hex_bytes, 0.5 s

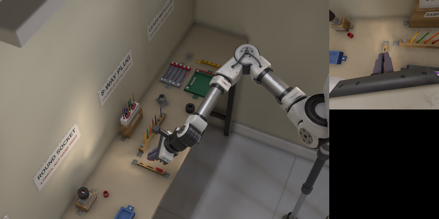R -99 1454 919, -63 77 12, 18 0 98, 4. Camera 1534, -3 79 62, 100 3 0

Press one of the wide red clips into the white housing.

79792F6F6AE47F449DFFC
